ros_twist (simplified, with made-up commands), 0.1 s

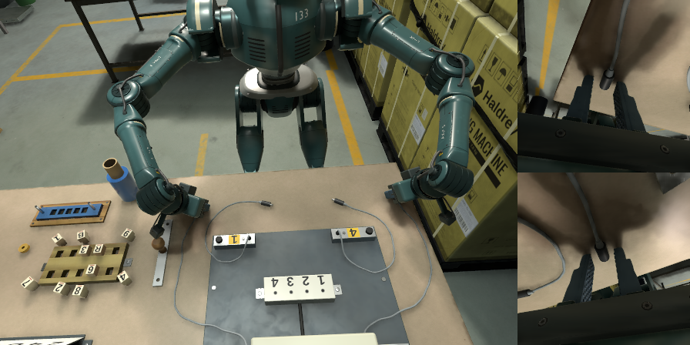R 483 -250 817, -46 20 -86, -41 -91 1, 27. L 482 278 817, -48 -15 -86, 27 -96 2, 27. Base. Camera 956 -38 1493, -65 -5 -76, 2 100 -9

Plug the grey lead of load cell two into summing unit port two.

right_twist: {linear: {x: 0.033, y: -0.015, z: -0.012}, angular: {x: 0.00, y: 0.00, z: 0.00}}
right_gripper: {position: 0.027}
left_twist: {linear: {x: 0.052, y: 0.015, z: -0.001}, angular: {x: 0.03, y: -0.03, z: 0.00}}
left_gripper: {position: 0.027}
cmd_vel: {linear: {x: 0.000, y: 0.000}, angular: {z: 0.00}}
